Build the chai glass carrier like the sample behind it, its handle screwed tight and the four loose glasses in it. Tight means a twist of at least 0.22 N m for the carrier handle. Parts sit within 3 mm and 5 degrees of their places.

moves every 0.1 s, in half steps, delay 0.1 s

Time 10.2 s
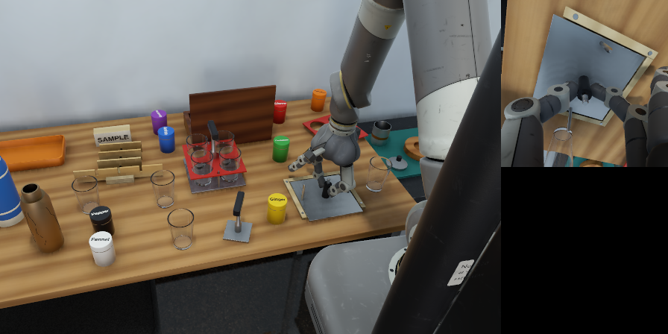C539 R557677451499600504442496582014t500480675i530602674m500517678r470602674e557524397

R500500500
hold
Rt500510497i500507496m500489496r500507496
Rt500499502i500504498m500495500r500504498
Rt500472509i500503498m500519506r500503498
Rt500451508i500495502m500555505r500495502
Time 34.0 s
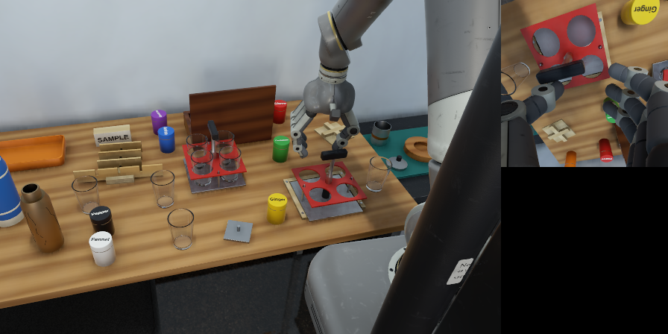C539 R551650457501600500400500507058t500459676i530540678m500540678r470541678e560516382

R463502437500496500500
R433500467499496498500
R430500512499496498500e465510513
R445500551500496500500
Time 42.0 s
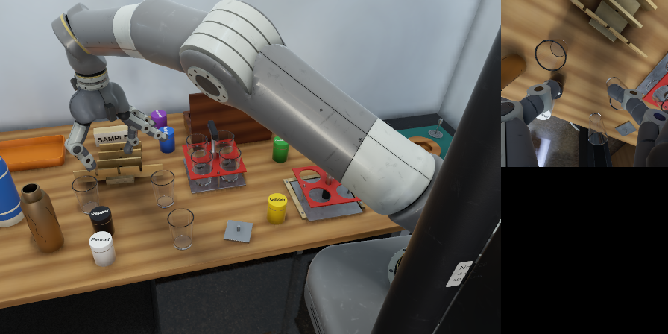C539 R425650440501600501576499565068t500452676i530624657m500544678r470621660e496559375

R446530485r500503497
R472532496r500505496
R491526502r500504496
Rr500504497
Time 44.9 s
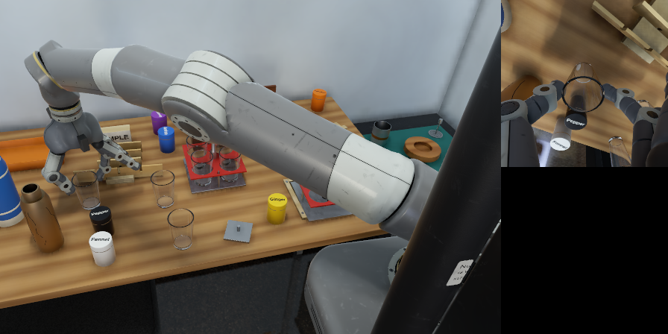C539 R414663437500600501576500565048t500461676i530611668m500533677r470612668e490572377

R578422512499500498500t500509499i500493504m500487497r500499501
R594432515t500508498i500494503m500488497r500497502
R607448520498498497500t500507499i500495502m500490498r500498501
R617464520t500506499i500495502m500491498r500500499
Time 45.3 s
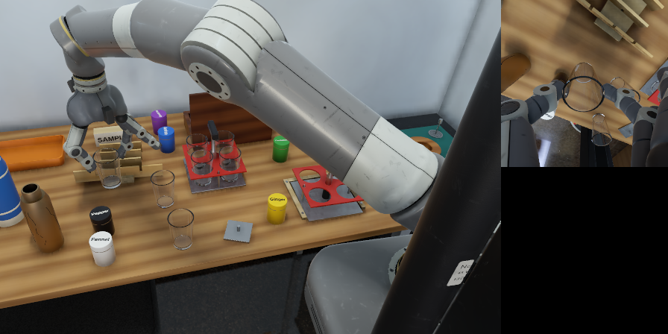C539 R430648439499600501576500565049t500461676i530603673m500533678r470608671e499552373

R621476522t500505499i500496502m500492498r500505496e552436489
R624484523i500499500r500508495e551444492
R624490523498500497500i500501499m500492498e552450499
R624496523i500502499m500491498
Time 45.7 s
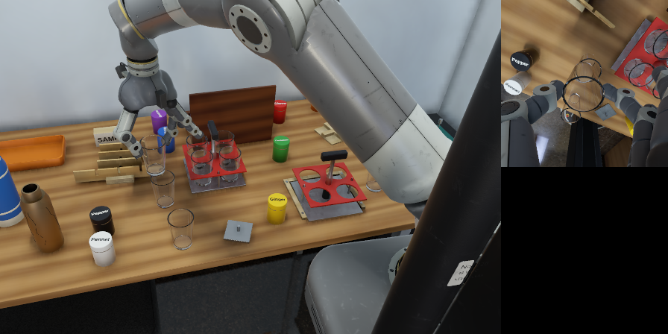C539 R456642444500600500575500566050t500461676i530598675m500534678r470603673e511537370

R623498525t500506499i500501500
R624500523499498498500i500499501
R623502521
R621504522r500499500
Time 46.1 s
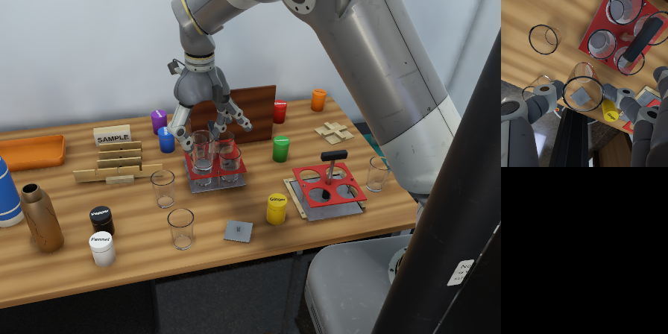C539 R483641449500600499574501567050t500461676i530599674m500534678r470610669e524527371

R621506522498500497500
R621510522
R621514522r500496502
R620514521499498498500r500494504e530492517
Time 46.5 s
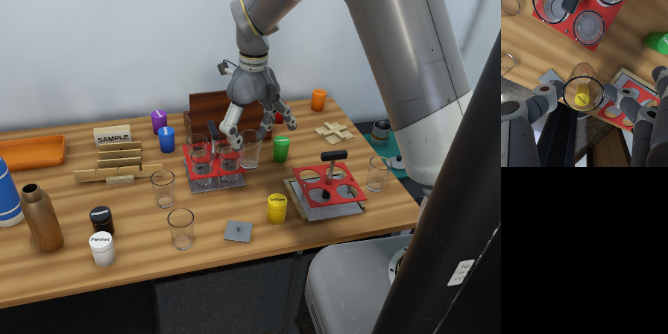C539 R510643453501600498574501567050t500461676i530598675m500534678r470608669e534522375

R617516520
R604520520r500496502
R591522515r500499500
R566524511
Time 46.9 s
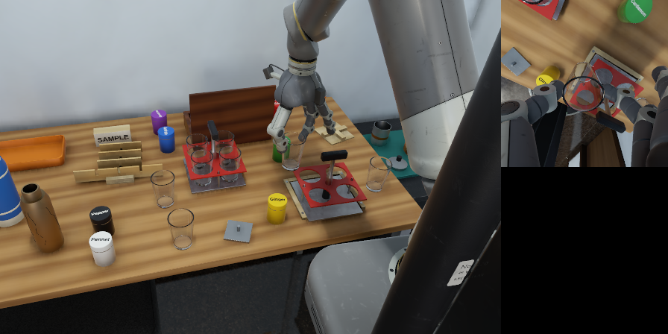C539 R535647458501600497574501568050t500461676i530598675m500534678r470603673e541521379

R538526507i500501500r500498501
R518520504
hold
hold
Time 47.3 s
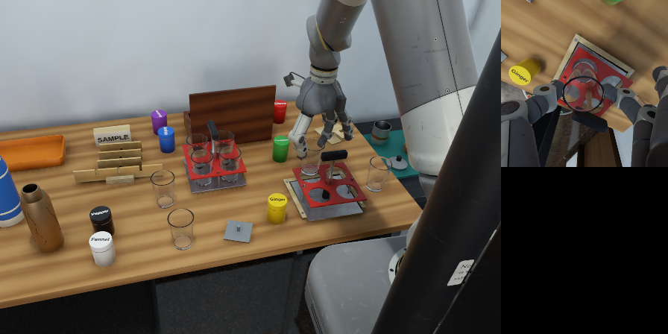C539 R545653460502600497574501568050t500461676i530599675m500534678r470601674e542522384

R499500498
Ri500501499r500499500
R500502500
R501508502499500498500
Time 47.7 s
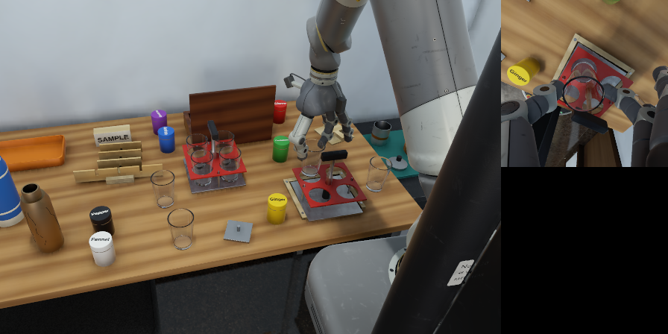C539 R545653459502600497574501568050t500461676i530599675m500534678r470600674e542522384

R500514503i500499500
R498518501
R502520499501500502500
R504524495
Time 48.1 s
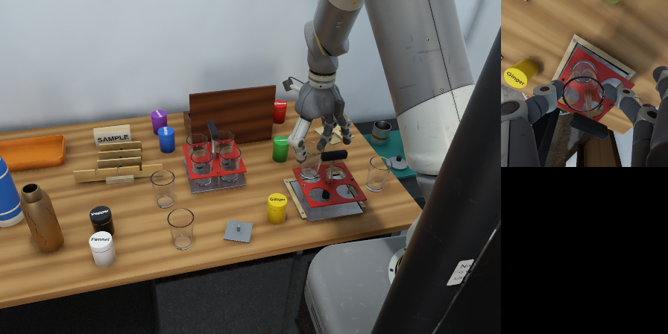C539 R545656460503600496574501568050t500461676i530598674m500534678r470599674e540524386

R504526495504500502500
R502528493507500502500
R502528493507500502500
R503526498
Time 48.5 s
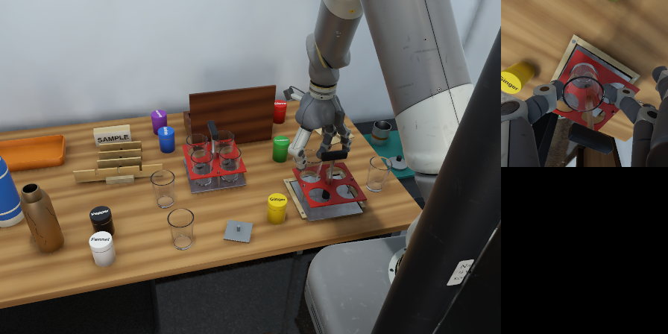C539 R546662459501600499574500568050t500461676i530598675m500534678r470599674e540525387

R501520502501500502500
R500514500
R499508498
hold
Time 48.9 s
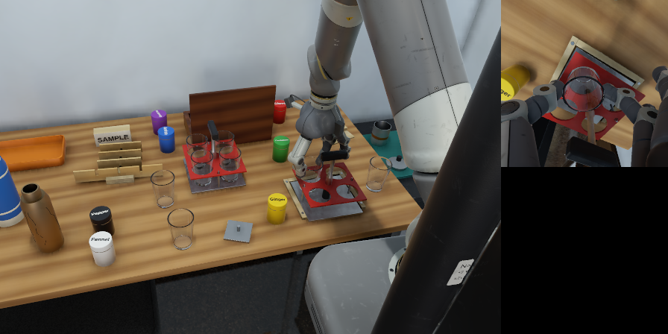C539 R546667458500600501573500568050t500461676i530598675m500534678r470599674e540526390

hold
Rt500504499m500493498
Rt500501500m500498500
Rt500499500m500501500
Rt500498500m500502500
Rt500497500m500503500
Rt500495500m500504500
Rt500492500i500513493m500509500r500512493
Rt500495500i500519488r500519489
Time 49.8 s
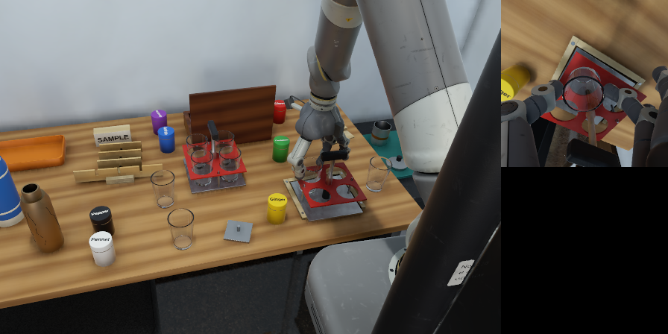C539 R546667458500600501573500568056t500458676i530598675m500537678r470599674e540526390

Ri500519488r500519488
Ri500514490r500513490
R500496500i500509493
R500478500r500505496
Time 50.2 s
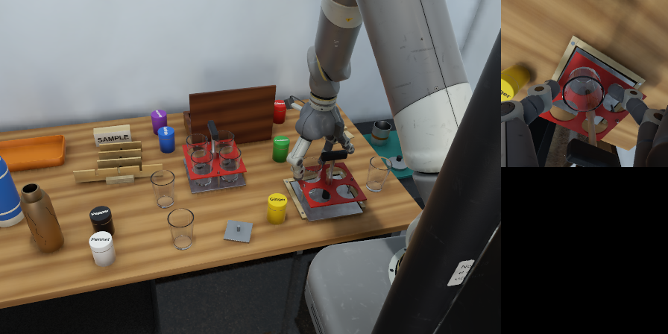C539 R546667458500600501573500568068t500453676i530620661m500544678r470619662e540526390

R500458500r500503497
R488452497500506500500i500502498r500505496
R469458495500512500500i500501499r500503497
R440468493499520498500
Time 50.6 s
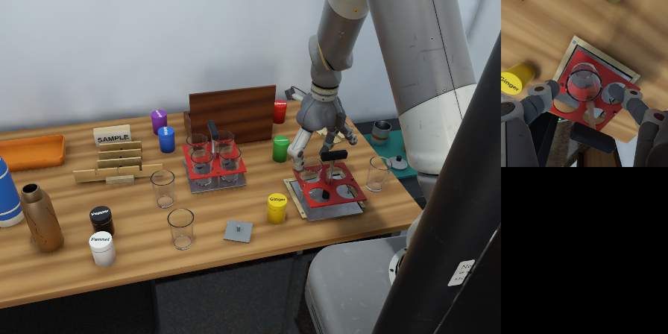C539 R545659458500600501575500566068t500453676i530624658m500545678r470622659e542523385

R417476489497528500500
R402486486500534500500e453510470
R398492484500534500500e447514469
R397494482500534500500e449518471
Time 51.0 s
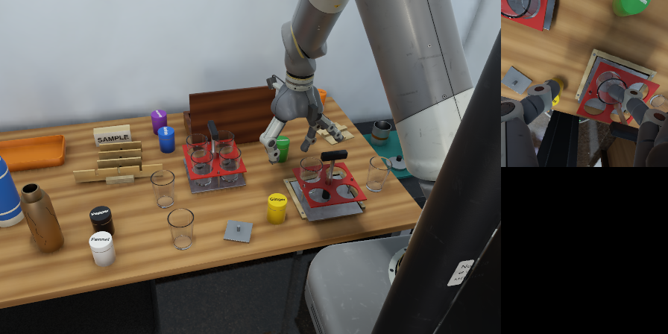C539 R525653456500600501588499547068t500453676i530624657m500545678r470624657e532524377

R397496482500534500500e453520473
R398496481498534501500e451522474
R398496481500534503500
R397498482501534502500
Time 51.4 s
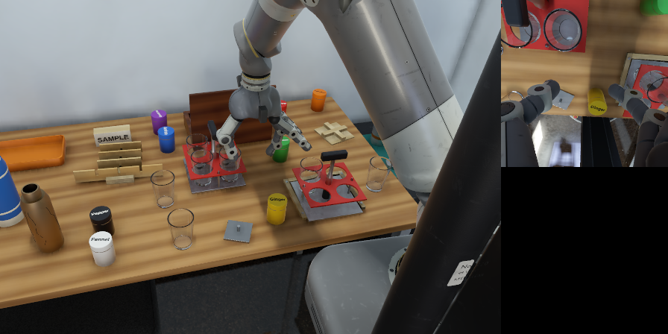C539 R505652452501600500597499525068t500453676i530624657m500545678r470625657e523528372

R397500482500534500500
R397500482500534500500
R398500484501534502500
R400500482500534503500
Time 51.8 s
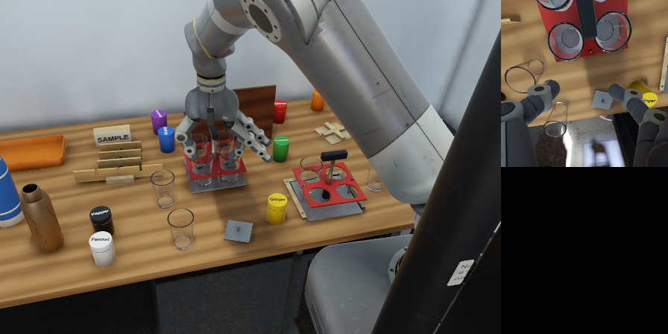C539 R480652447501600500600499495068t500453676i530624657m500545678r470625657e509537366

R402502483500532503500
R415508486501528502500
R434516489501524502500
R460526493500514503500
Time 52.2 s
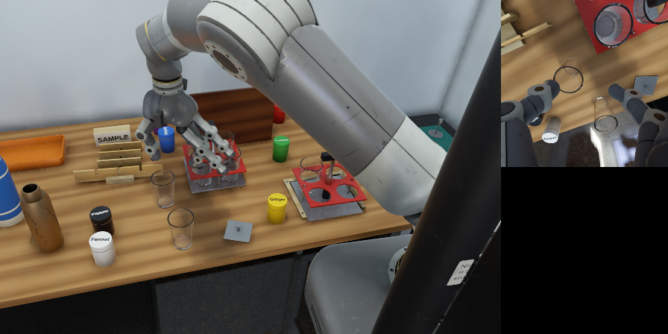C539 R461653444501600500597500474068t500453676i530624657m500545678r470625657e502544363

R483530498498506501500
R496520501
hold
R502500499501500502500
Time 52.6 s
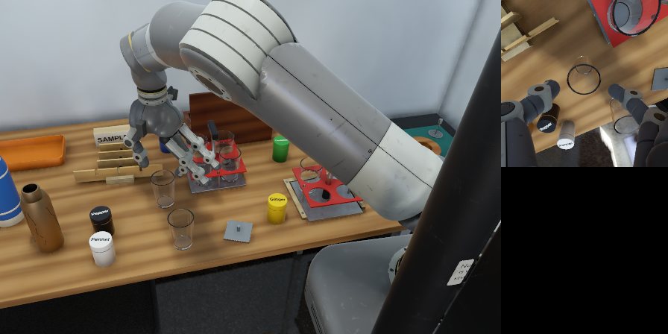C539 R455658443501600500594499467068t500453676i530624657m500545678r470625657e498550364

hold
hold
R501522502
R501546502
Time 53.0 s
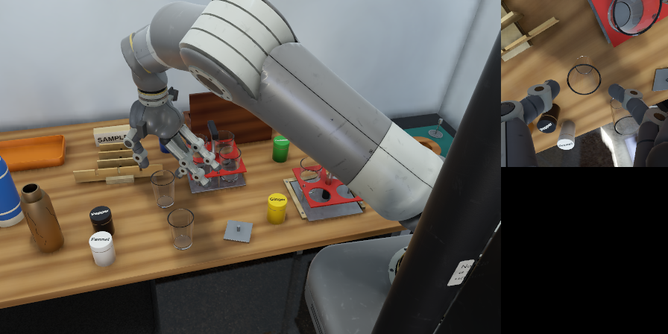C539 R456658443500600500594500467068t500453676i530624657m500545678r470625657e499549363

R501550502
R498538501
R502522499
hold
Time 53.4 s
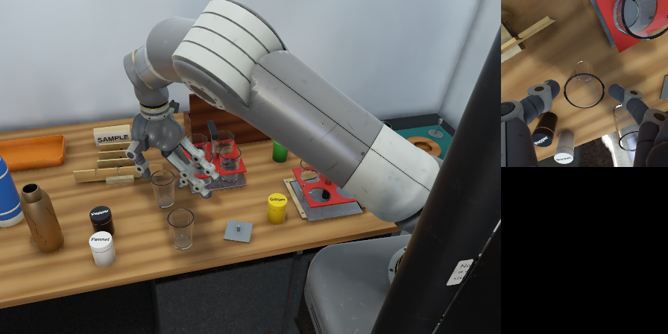C539 R456668443500600500594500467068t500453676i530624657m500545678r470625657e496554365

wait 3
Rt500504500m500496500
Rt500502500m500499500
Rt500508499i500498502m500488498r500497502
Rt500503500i500500499m500497500r500501500
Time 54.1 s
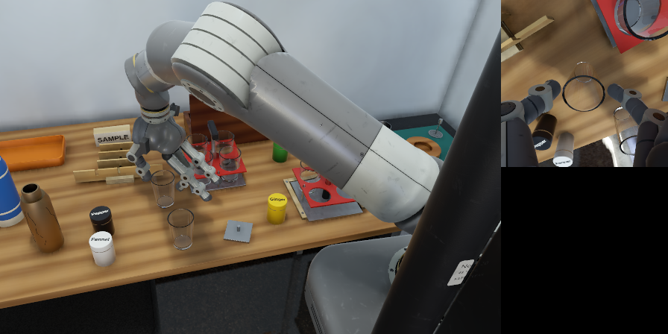C539 R456669443500600500594500467065t500455676i530624657m500543678r470625657e496554365

Rt500505500m500495500
Rt500505500i500501499m500497501r500502499
Rt500502500m500499500
Rt500511498i500498502m500483496r500495504
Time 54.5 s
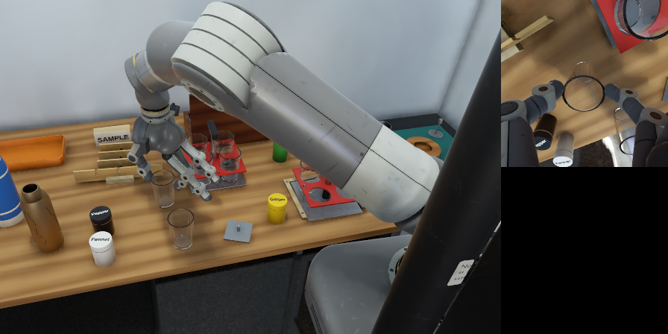C539 R456669443500600500594500467053t500460676i530625657m500536678r470625656e496554365

Rt500519495i500493506m500470491r500493506
Rt500522494i500493506m500468489r500493506
R501496502t500520495i500492506m500472491r500492506
R503480500t500517496i500492506m500477493r500492506
